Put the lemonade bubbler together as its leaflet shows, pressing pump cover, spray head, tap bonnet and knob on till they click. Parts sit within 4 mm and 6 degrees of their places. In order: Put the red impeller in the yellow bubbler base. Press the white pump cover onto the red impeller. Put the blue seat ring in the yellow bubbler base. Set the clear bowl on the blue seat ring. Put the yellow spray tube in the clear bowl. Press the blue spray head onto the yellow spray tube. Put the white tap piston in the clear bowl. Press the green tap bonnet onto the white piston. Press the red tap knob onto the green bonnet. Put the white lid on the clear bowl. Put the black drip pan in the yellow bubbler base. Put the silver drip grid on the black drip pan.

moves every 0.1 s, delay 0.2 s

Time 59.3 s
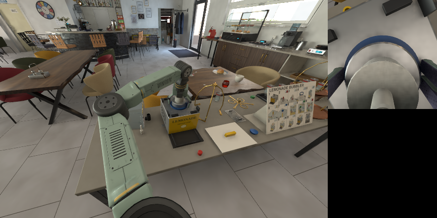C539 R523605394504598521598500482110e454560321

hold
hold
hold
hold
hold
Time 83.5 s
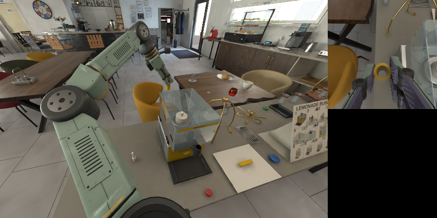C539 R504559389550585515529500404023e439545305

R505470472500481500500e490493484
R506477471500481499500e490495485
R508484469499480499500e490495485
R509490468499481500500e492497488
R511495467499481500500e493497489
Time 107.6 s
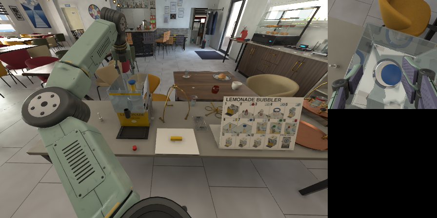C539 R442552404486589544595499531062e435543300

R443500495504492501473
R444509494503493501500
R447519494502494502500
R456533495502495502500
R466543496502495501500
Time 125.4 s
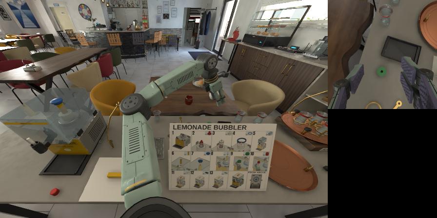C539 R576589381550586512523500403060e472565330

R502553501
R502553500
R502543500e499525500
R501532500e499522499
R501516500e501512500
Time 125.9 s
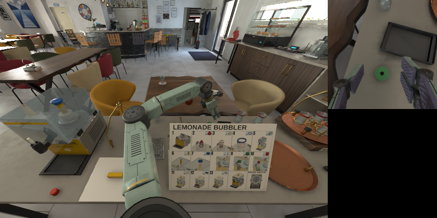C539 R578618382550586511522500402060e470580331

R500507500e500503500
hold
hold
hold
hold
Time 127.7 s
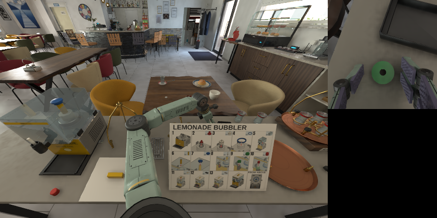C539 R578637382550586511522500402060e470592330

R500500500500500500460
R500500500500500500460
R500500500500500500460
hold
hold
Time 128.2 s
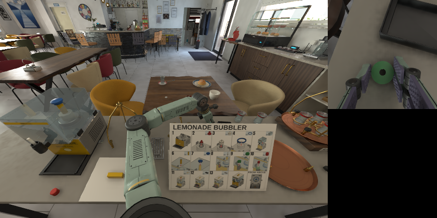C539 R578637382550586511522500402035e470592330

hold
hold
R500492500
R500477500
R499461500500497500500
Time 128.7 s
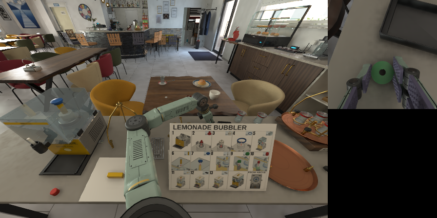C539 R578637382550586511522500402034e470592330

R497452499499493500500
R495444499500490500500
R494444499500488500500
R494443499500486500500
R494444499499485500500
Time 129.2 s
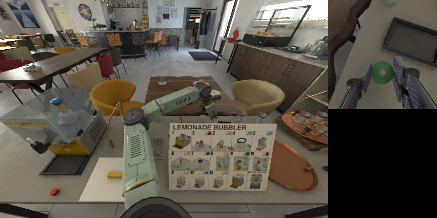C539 R577617382549586516530500405034e469581330

R492444499500485500500
R491443499500485500500
R488445497500485500500e502466493
R484446495500484501500e499466490
R476450492500484501500e492468487
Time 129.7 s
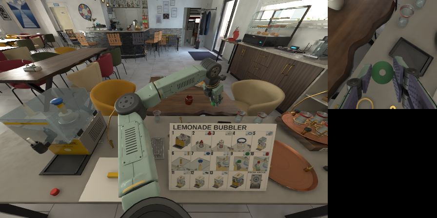C539 R573588382544586528554500416034e468562328

R469456489500485500500
R462463486500486500500
R457472483499488500500
R452481480499490500500e468502485
R448491479499492500500e464513486
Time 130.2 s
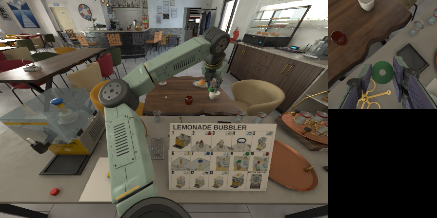C539 R560563377534585539575500434034e462547321

R447498479499493501500e461513481
R447501478499494501500e460510476
R447502477500495501500e459509471
R448503479499495501500e460505466
R453504481499495501500
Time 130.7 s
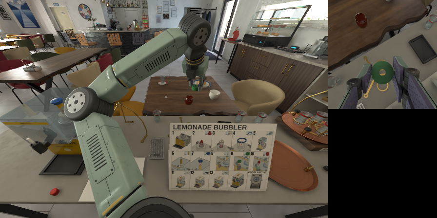C539 R533557366528585544584500446034e443549310

R463503484499496500500
R476502490
hold
R498501499
hold
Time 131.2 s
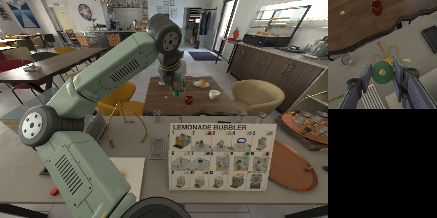C539 R512559357525585546588500453034e427553296

hold
hold
B499500501
B495502509
B487505525
B478507542
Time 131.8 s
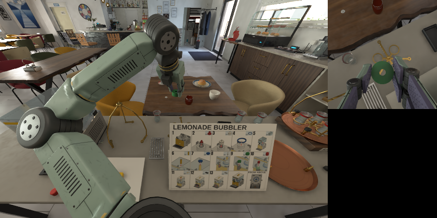C539 R512559356524586545588500452034e427553296

B470509556
B466510563
B464510566
B467509561
B472508553
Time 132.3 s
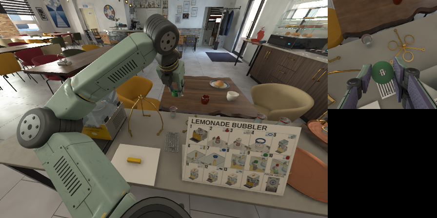C539 R512559356525586545588500452034e427553296

B480506539
B490504520
hold
hold
hold
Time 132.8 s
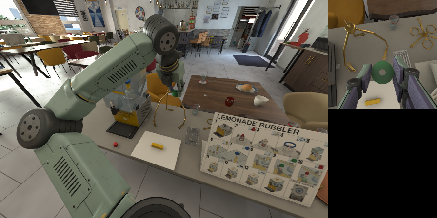C538 R512559357525586545588500452034e427554296

hold
hold
hold
R487502499
R472504497
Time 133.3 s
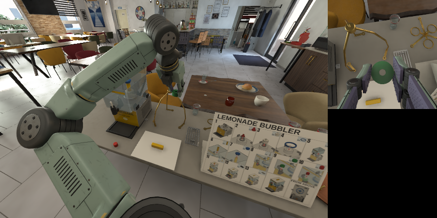C539 R512559357525586545588500452034e427553296

R458506495
R450508495500499500500
R447508494
R447508494
R447508494499499501500e482515466
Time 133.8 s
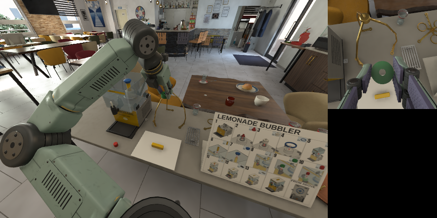C539 R496561355525585546588500453034e419561287

R448508495e484509463
R446508495e486511464
R448508495500499500500
R448508496
R447508497e493509472
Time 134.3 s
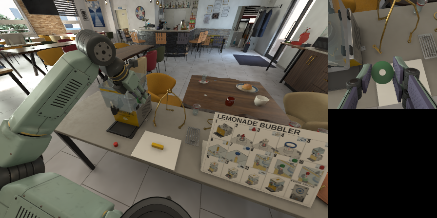C539 R468565352524586546589500454034e409569269

R447507500e495500473
R446506503e496502478
R447505506500499500500
R450506510
R458506512500498501500
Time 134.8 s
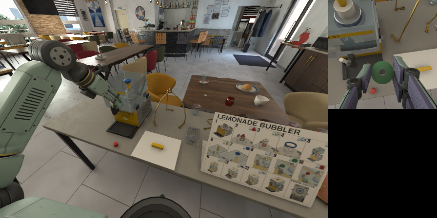C539 R440569351524586546589500454034e406574256

R467506514
R483506513
R496506511
R503504508
R503502505
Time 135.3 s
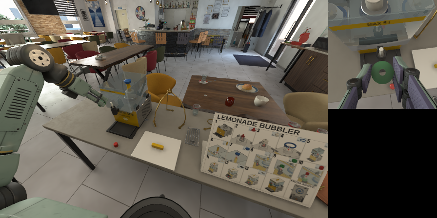C539 R421573357523586546590499455034e406575257

R502501503
R501501502
hold
hold
hold
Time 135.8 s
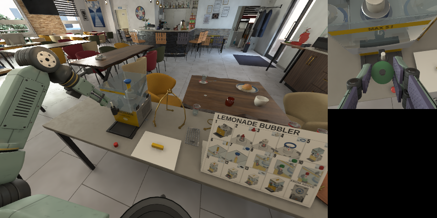C539 R422574360523586546590500456034e406576259

R505501510
R511503519
R512506521
R509509516501500500500
R505511509
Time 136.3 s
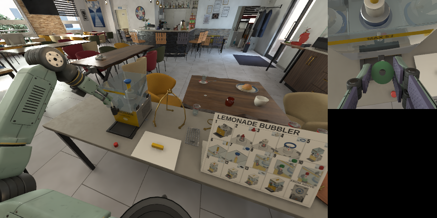C539 R425575365523586546590500456034e407575262

R502512503
R500509500
R500507499
R500505499
R500505500
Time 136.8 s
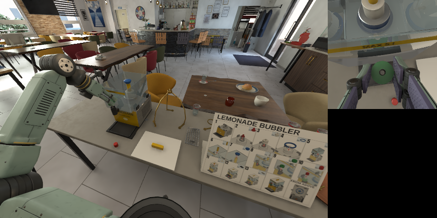C539 R427580368523585547590500456034e407578265

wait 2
R500500500
hold
R500501500
R500506500
R500511500
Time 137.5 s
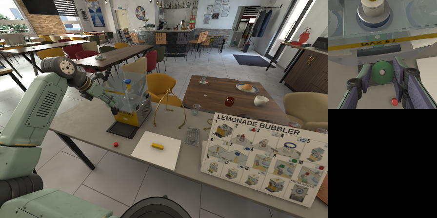C539 R427582368523585547590500456034e407579264

R500514500
R500513500
R501512501
R501510503
R502509504
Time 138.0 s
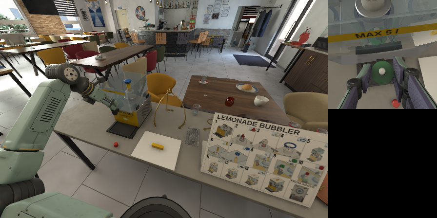C539 R427588368523585547590500456034e407582263

R502511506
R503512507
R503513508
hold
hold
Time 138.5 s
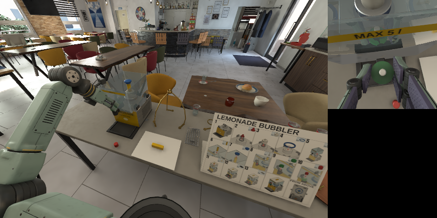C538 R427589369523585547590500456034e407584264

R502508505
R501504503
R501500501
R500498500
R500496499
R500495499
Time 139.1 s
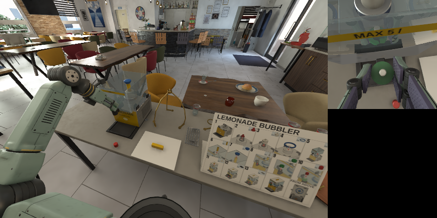C539 R427589368523586546590500456034e407583263

R500495499
hold
hold
R500502500
R501504500500500500518
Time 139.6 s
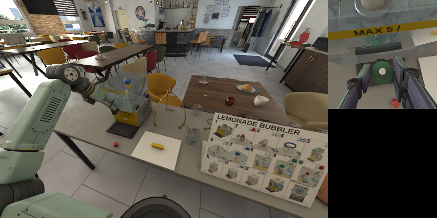C539 R427588368523586546590500456034e407582263

hold
hold
R500501499
hold
hold
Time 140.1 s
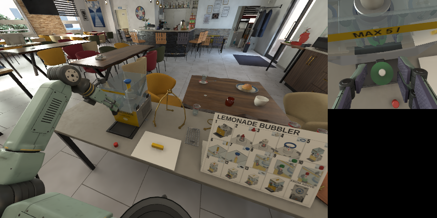C539 R427589368523586546590500456052e407583263

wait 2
R494495489
R489491478500499500500
R488494471500493500500
R491502473500487500500e497509474
R495509480500484500500e498510477
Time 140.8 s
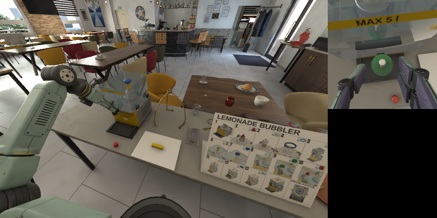C539 R425587363523586546590500456052e406583259

R498514486499482500500
R501517491499482500500
R502517493499482500497
R503519493499481500500
R503519492499481500500
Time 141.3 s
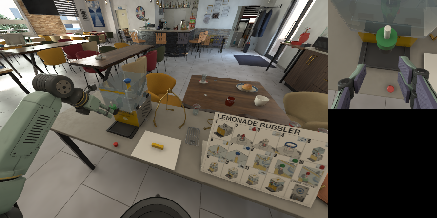C539 R422591354509586551599500483052e405586247

R503523490499482500500
R503528489499482499500
R503528489499482499500
R503525489499482500500
R503523489499482500500
